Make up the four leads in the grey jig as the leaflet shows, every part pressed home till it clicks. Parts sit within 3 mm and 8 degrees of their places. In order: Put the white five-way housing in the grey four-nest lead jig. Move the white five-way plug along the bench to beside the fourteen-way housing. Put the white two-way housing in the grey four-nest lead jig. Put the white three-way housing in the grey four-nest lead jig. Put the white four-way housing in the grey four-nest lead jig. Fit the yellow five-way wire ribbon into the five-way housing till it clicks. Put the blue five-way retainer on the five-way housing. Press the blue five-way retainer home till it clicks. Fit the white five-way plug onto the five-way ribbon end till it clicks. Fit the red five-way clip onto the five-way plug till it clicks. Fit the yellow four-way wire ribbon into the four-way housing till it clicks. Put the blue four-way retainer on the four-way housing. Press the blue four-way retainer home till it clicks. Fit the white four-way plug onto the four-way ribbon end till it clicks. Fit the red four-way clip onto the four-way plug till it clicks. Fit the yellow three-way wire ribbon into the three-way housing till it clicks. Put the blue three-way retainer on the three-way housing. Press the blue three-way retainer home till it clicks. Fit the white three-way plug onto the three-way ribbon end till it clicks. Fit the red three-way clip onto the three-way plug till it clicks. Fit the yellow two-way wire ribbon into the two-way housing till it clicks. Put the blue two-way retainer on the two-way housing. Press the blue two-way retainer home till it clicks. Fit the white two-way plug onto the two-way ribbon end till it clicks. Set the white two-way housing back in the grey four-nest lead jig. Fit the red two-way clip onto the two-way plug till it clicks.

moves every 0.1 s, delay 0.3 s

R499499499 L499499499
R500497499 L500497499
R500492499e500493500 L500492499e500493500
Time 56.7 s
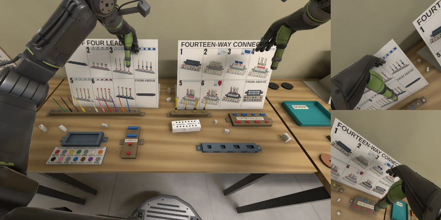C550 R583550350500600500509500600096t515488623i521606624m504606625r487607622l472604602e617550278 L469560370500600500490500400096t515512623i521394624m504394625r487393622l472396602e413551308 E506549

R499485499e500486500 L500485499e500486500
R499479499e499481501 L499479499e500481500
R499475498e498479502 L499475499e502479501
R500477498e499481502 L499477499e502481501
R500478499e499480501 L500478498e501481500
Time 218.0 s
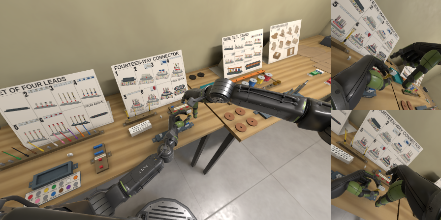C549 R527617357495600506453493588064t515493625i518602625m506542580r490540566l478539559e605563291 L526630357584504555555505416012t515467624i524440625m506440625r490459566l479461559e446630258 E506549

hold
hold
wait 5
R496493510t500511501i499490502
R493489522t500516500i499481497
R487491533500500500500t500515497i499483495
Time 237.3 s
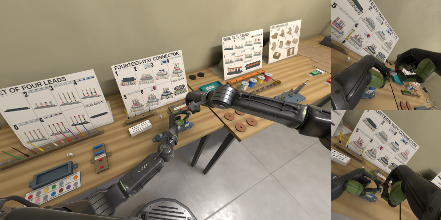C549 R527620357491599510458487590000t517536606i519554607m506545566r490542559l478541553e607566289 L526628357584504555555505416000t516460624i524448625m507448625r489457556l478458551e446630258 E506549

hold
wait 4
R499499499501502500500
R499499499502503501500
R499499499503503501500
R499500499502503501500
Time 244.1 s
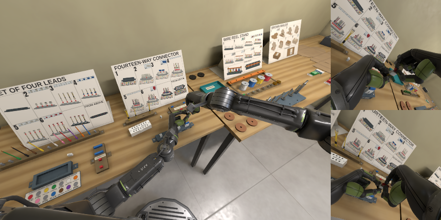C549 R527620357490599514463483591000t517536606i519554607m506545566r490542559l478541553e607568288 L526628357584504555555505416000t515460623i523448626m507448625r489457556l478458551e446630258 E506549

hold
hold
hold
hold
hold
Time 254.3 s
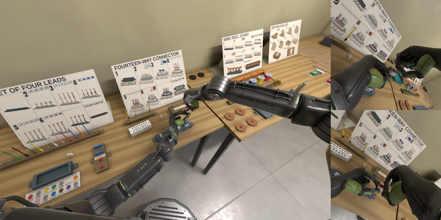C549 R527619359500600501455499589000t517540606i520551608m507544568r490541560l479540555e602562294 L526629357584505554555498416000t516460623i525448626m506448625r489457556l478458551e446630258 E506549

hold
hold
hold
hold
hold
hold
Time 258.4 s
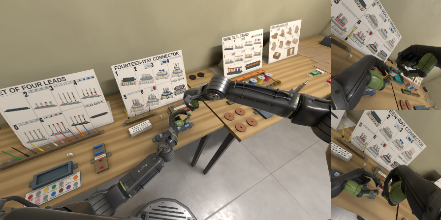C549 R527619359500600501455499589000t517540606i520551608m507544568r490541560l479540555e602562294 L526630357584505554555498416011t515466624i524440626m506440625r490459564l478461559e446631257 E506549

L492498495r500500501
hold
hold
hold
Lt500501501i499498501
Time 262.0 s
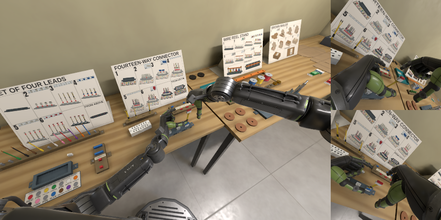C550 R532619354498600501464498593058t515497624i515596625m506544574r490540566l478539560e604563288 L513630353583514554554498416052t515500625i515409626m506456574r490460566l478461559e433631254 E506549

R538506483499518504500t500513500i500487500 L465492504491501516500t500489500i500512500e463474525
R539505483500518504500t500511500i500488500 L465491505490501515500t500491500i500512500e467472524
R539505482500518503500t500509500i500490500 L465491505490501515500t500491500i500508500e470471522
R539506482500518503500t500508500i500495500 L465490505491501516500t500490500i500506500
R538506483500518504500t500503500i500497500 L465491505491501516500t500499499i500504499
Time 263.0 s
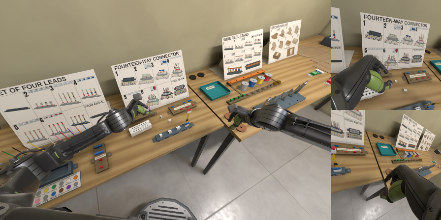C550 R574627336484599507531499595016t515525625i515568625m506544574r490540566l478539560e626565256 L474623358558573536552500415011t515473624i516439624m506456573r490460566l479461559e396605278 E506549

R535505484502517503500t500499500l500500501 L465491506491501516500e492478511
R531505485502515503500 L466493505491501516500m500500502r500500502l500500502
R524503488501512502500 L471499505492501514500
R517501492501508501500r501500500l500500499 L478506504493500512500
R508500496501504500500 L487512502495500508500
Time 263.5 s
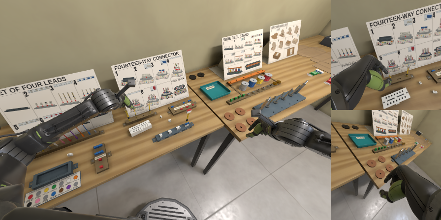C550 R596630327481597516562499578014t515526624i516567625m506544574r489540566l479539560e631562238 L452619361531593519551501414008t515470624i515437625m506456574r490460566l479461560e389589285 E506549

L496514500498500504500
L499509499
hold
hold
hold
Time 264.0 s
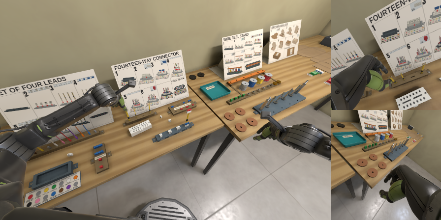C550 R601631325482597518568499573014t515526624i516567625m506544574r490540566l478539559e632561235 L446624362519598511550501413009t515470624i515436625m506456574r490460566l478461560e390589287 E506549

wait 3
L500506499500501500500
L501514499
L501521499501501500500
L500524499
L499526499
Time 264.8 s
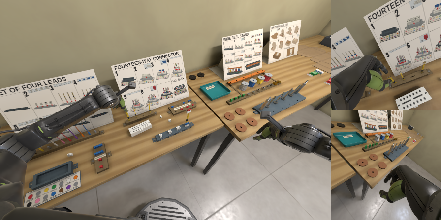C550 R600631325482597518568499573014t515526624i516567625m506544574r490540566l478539559e632561235 L446626362519598512550501413009t515470624i515436625m506456574r490460566l478461560e390589286 E506549

L499525499e503506497
L499522499
L500517499500500500500
L500510498
hold
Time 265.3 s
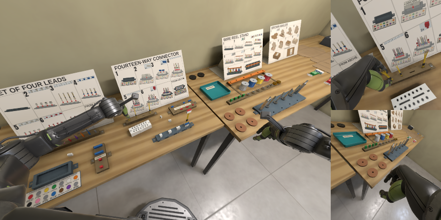C550 R600631326482597518568499573014t515526624i516567625m506544574r490540566l478539559e632561235 L446640363519597512549502413009t515470624i515436625m506456574r490460566l478461560e391594284 E506549

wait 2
Lt500494500i501504500
hold
Li500504500
Lt500495500i500504500
Lt500496500i500504500
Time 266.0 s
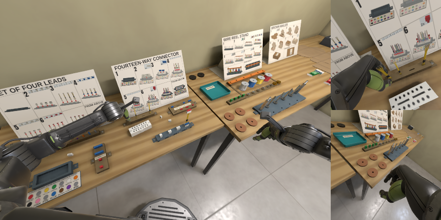C550 R600631326482597518568499573014t515526624i516567625m506544574r490540566l478539559e632561236 L446644362519598512549501413006t515468624i516438625m506456574r490460566l478461560e392595283 E506549

Lt500496500i501504500
Lt500495500i501505500
hold
Lt500498499i500502499
Lt500494497i500506497m500500498r500500498l501500499
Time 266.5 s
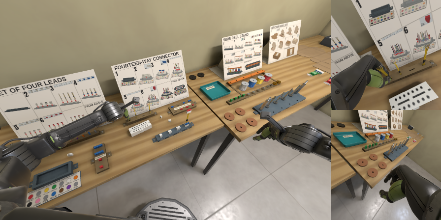C550 R600631326482597518568499573014t515526624i516567625m506544574r490540566l478539559e632561235 L446644362519598512549501413000t515461624i516443625m506457574r490460566l478461560e392595283 E506549

Lm500500497r500500497l501500497
Li501506498m500500497r500500497
Lm500500497r500500497l500500497
Lm500500497r500500497
Lm500500497l500499498
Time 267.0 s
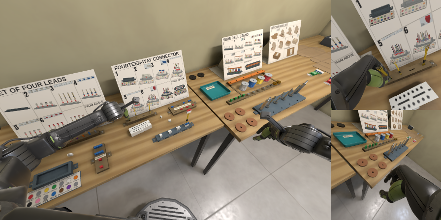C550 R600631326482597518568499573014t515526624i516567625m506544574r490540566l478539559e632561236 L446644362519598512549501413000t515460624i516445625m506456572r490460565l479461558e392595283 E506549

L499498500
L499493500m500500498r500499498l500499499
L499486499
L500483499
L501483497
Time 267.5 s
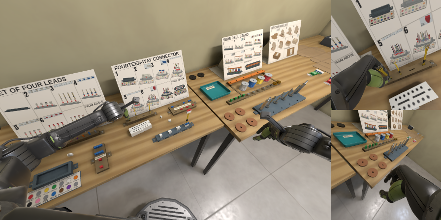C550 R600631326482597518568499573014t515526624i516567625m506544574r490540566l478539559e632561236 L446644362519598512549501413000t515460624i516445625m506456568r490460561l479460555e392595283 E506549

L506482488
L515482479
L531488479
L544496485501499501500e528514519
L551499492e537515524
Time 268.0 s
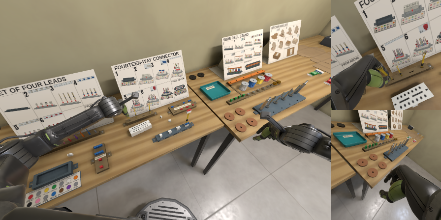C550 R600631326482597518568499573014t515526624i516567625m506544574r490540566l478539559e632561235 L448635359519597512549502413000t515460624i516445625m506456567r490459559l478460554e391593284 E506549

L552498495e542514523
L551497497e545512521
L550497497e546509519
L550496497501500501500e548506517
L551495498e549503515
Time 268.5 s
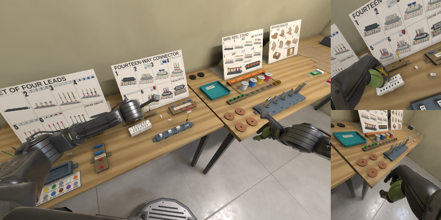C550 R600631326482597518568499573014t515526624i516567625m506544574r490540566l478539559e631561236 L471632354518598513550503413000t515460624i516445625m506456567r490459559l478460554e406599293 E506549

L551496497e549501513
R499499499 L549496495501500500500e547500510
L544500493e543501505
L536505492501500500500e535501500
L520511493e520503497
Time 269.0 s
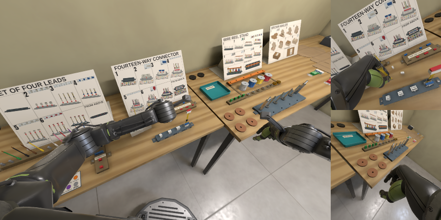C549 R602630328481597518567499574014t515526624i516567625m506544574r490540566l478539559e633561239 L503630355517598514551504414000t515460624i516445625m506456567r490459559l478460554e438602304 E506549

L506514497
L499510499
Lt502494499r500499499l501500499
hold
hold
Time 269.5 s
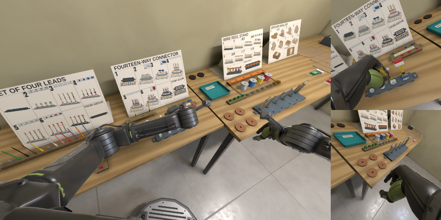C549 R601630328481597518567499574014t515526624i516567625m506544574r490540566l478539559e632560239 L515635352516598515551505414000t515460624i516445625m506456567r490459559l478460554e447603304 E506549

hold
hold
hold
L498502499500502500500
L498504499500504500500
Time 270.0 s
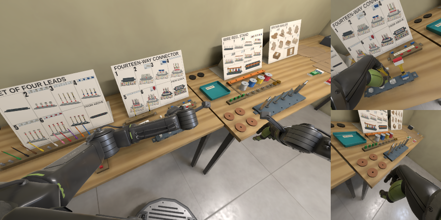C549 R601630328481597518567499574014t515526624i516567625m506544574r490540566l478539559e633560239 L515635352516598515551505414000t516460625i516445625m506456567r490458558l479460553e447603303 E506549

L499504499
L499502499
L499501499
L499502499
L499503499t500494498
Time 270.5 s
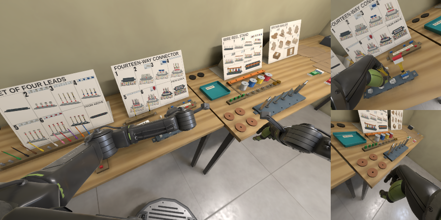C549 R601630328481597518567499574014t515526624i516567625m506544574r490540566l478539559e633560239 L515637352517598514548505412000t516460625i516445625m506456567r490458558l479460553e446604303 E506549

L499505499
L499506499
L499505499
hold
hold
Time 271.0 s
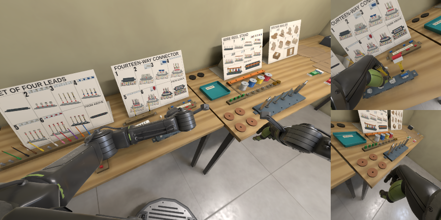C549 R601630329481597518567499574014t515526624i516567625m506544574r490540566l478539559e633560239 L515639352517598514548505412000t515460624i516445625m506456567r490458558l479460553e446604303 E506549

L499499499
hold
hold
Lt501487495i502512495r499500501l500500501
L499500499t502477490i504522490
L499501499t504470485i506529485m500499498r500499499l500499499
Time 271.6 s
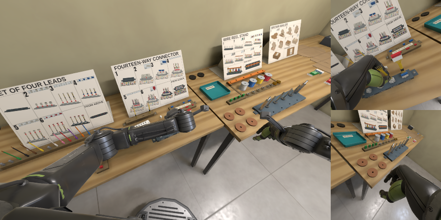C549 R601630328481597518567499574014t515526624i516567625m506544574r490540566l478539559e633560239 L515639352517598514548505412000t515460624i516445625m506456567r490458558l479460553e446604302 E506549

L499503499r500499498
L499504498m500500497l500499498
L499506498m500500498r500499498
L499508498l500500499
L499510498
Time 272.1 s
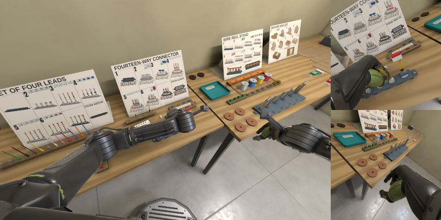C549 R601630328481597518567499574014t515526624i516567625m506544574r490540566l478539559e633560239 L515640352517597515548505412000t515458624i516446625m506455565r490458558l478459553e446605302 E506549

hold
hold
L498506498t503475488i505526487m500500499
L498503499t502481492i504520491
L499501499t502485494i503516493
L499500499t501488495i502513495
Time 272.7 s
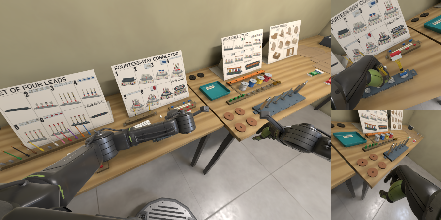C549 R600631326482597518568499573014t515526624i516567625m506544574r490540566l478539559e631562236 L515641350517597515547506412000t515458624i516446625m506455563r490457556l478458551e445606300 E506549

L499500499t501490496i502511496
Lt501491497i501509497
Lt501492497i501508497
Lt501492498i501507498
Lt501494498i501505498
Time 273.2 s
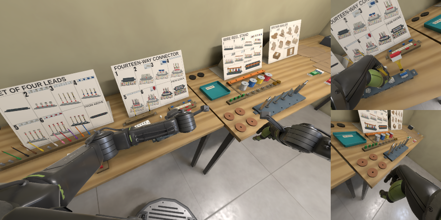C549 R601630329481597518567499574014t515526624i516567625m506544574r490540566l478539559e633560239 L516640352517598515548505412000t515459624i516446625m506455563r490457556l478458551e446605302 E506549

Lt500498499i500502499
Lt500501500i500499500
Lt500503500i500497500
Lt500505500i499495500
L499499499t500508500i499493500m500501505r500501502l500501501
Lt500506500i499495500m500501504r500502506l501502505
Lm500501508r500501504l500501504
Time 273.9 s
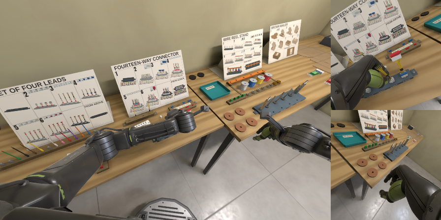C549 R601630328481597518567499574014t515526624i516567625m506544574r490540566l478539559e633560239 L516640352517598514548505412000t515462624i516442625m506455563r490457556l478458551e446605302 E506549

Ll500501503
Lm500499504r500500502l500500502
Lm500500502
Lm500500502l501500502
Lr500500502
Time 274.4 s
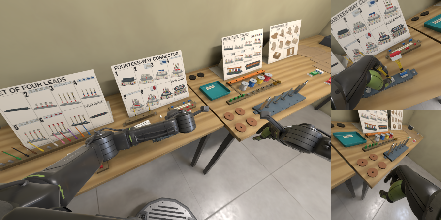C549 R601630328481597518567499574014t515526624i516567625m506544574r490540566l478539559e633560239 L516640352517598514548505412007t515468624i515437625m507456571r490459562l478460557e446605302 E506549

R501498498500501500500 L497498498m499500502l500500502
R509496494500504500500 L489495494r500500502
R519493489501508501500 L483492488501501499500m500500501l500500501e481500500
R529489483502512502500 L487494476502505496500r500501501
R537487480503515502500 L499497465503508493500r500501501
R540487479503517502500 L515500460503509491500
R541487479503517502500 L527501461503510490500
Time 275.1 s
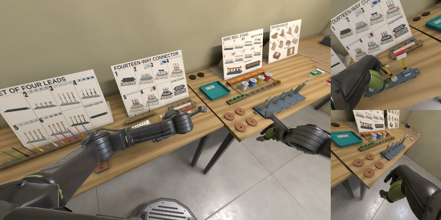C549 R607628325482596520574500568014t515526624i516567625m506544574r490540566l478539559e633557232 L511638348518597515546505412006t515468624i515437625m506457574r490459565l478461559e438606300 E506549

R541487479503517502500 L534500463503510489500e508511490
R540487479503516501500 L535499464503510489500e510509491
R536488481503515501500 L535498465503510488500e511510489
R531489483503514501500e497496483 L535498466502510487500e511510488
R523491487502510500500 L534499469502509487500e511510489
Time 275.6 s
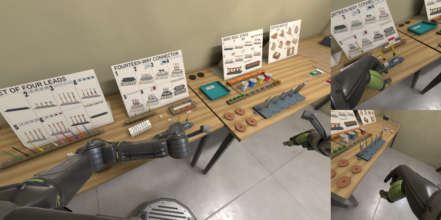C549 R628622316485594530590500544014t515526624i516567625m506544574r490540566l478539559e633551221 L522638330536592516532504405006t515468624i515437625m507457574r490460566l478461559e438612295 E506549

R517493491501507500500 L531500473502508487500e510509489
R508497495 L524501480501507490500e507507491
L516501487500505493500e505504494
L507501494e503502497
L501500498e501500499
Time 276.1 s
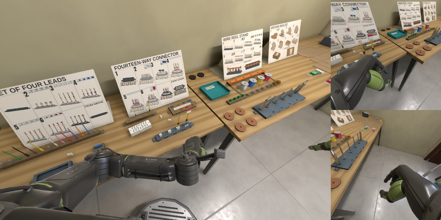C549 R644618309491593536597500524014t515526624i516567625m506544574r490540566l478539559e631549213 L542638313558580512516503401006t515468624i515437625m507457574r490460566l478461559e444617289 E506549

Le501500500
hold
hold
R499498499
hold
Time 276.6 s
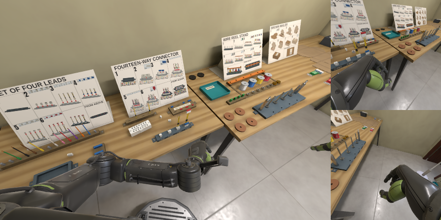C549 R645618309491593536597500523014t515526624i516567625m506544574r490540566l478539559e631549212 L547639310563577509512502401006t515468624i515437625m507457574r490460566l478461559e445618287 E506549

R499497499
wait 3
B500500502
B499501510
B498503521
B496505532
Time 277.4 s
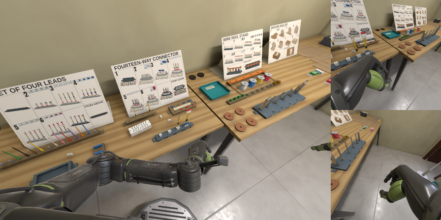C549 R645617309491593536597500523014t515526624i516567625m506544574r490540566l478539559e631548212 L547638310563577509512502401006t515468624i515437625m507457574r490460566l478461559e444618287 E506549

B495506541
B494507550
B493508559
B492509566
B492510571
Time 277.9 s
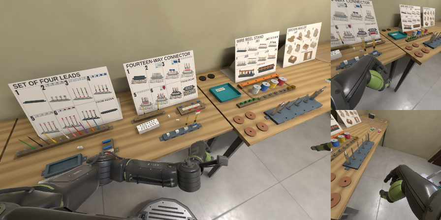C549 R645618311490593536596500526014t515526624i516567625m506544574r490540566l478539559e634549214 L547639309563577511515502401006t515468624i515437625m507457574r490460566l478461559e445619284 E506549

B491510575
B491511578
B491511579
B491511578
B491510576
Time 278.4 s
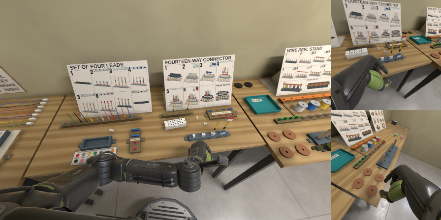C549 R639617315489593536596500529014t515526624i516567625m506544574r490540566l478539559e630548222 L541638311563577513518502402006t515468624i515437625m507457574r490460566l478461559e438618280 E506549

B491510572
B492509568
R499499499 B493508561
B494507553
B495506544
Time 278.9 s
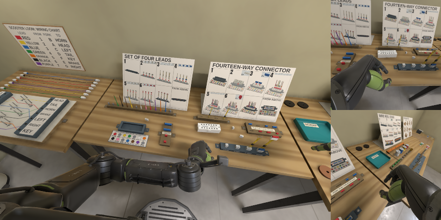C549 R640612317489593536596500529014t515526624i516567625m506544574r490540566l478539559e632543223 L543633313563577513517502402006t515468624i515437625m507457574r490460566l478461559e440613282 E506549

B496505534
B497504524
B499502514
hold
hold
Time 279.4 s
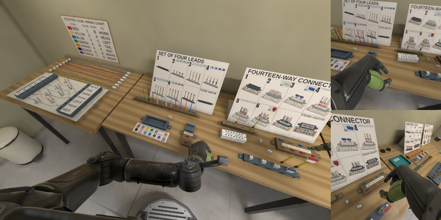C549 R644616309491593536597500524014t515526624i516567625m506544574r490540566l478539559e631547212 L546637309563577510513502401006t515468624i515437625m507457574r490460566l478461559e444616286 E506549

hold
hold
hold
hold
hold
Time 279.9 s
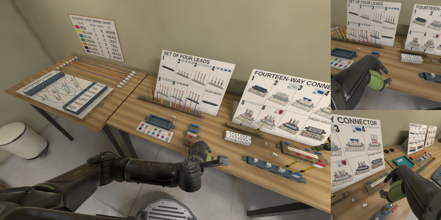C547 R644616310491593536597500523014t515526624i516567625m506544574r490540566l478539559e630547213 L547637311563577509512502401006t515468624i515437625m507457574r490460566l478461559e444616289 E506549

hold
R508505501501505500500 L509500494500503497500
R518512504502510500500 L520502488500506493500
R527518506503513500500 L531503482500508489500e512504493
R533520508504516500500 L537504479500510487500e515504493
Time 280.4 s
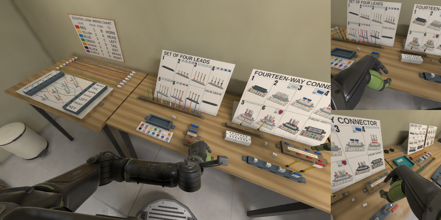C547 R646617310492593537598500520014t515526624i516567625m506544574r490540566l478539559e631547214 L548637310565576508510502401006t515468624i515437625m507457574r490460566l478461559e445617288 E506549

R535521508504518500500 L539504477500511486500e517505491
R535520508504518499500 L539505477499511486500e518505490
R535519508503518498500 L540504478498511486500e521503489
R534519509503518498500 L539504478498511486500e523503488
R529522507503517498500 L537504479498510487500e523503487
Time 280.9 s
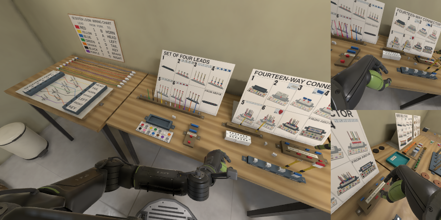C547 R662627314502590543600501494014t515526624i516567625m506544574r490540566l478539559e632551224 L566639300579561496494502400006t515468624i515437625m507457574r490460566l478461559e450619285 E506549

R521523505503514499500 L533503481497509489500
R511520502502509499500 L525502485497507492500
R502516500501505499500 L516501490498505494500e514498495
R498508499 L507500495e508497500
R498501499 Le504498501
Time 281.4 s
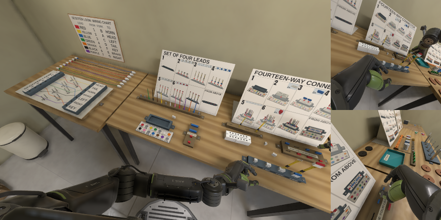C549 R679641316517588545593500464014t515526624i516567625m506544574r490540566l478539559e632560238 L589641286588541477475500403006t515468624i515437625m507457574r490460566l478461559e464620275 E506549

hold
hold
hold
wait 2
R498503499
R498509498
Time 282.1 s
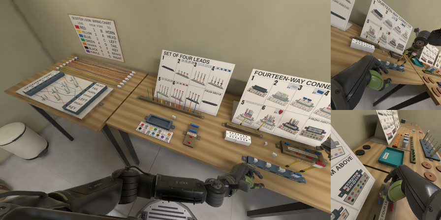C547 R678644319518587545593500463014t515526624i516567625m506544574r490540566l478539559e631562243 L590642287589538475473500404006t515468624i515437625m507457574r490460566l478461559e465620277 E506549

R498511498
R498510499
R499505499
hold
R499499499
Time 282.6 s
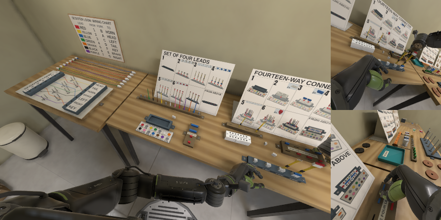C547 R678648318518587545593500463014t515526624i516567625m506544574r490540566l478539559e631563244 L590642287589538475473500404006t515468624i515437625m507457574r490460566l478461559e465620277 E506549

hold
Rt499504500i499497500
hold
Rt499504500i500497500
Rt499504500i500496500
Rt499504500
Rt499504500i500496500
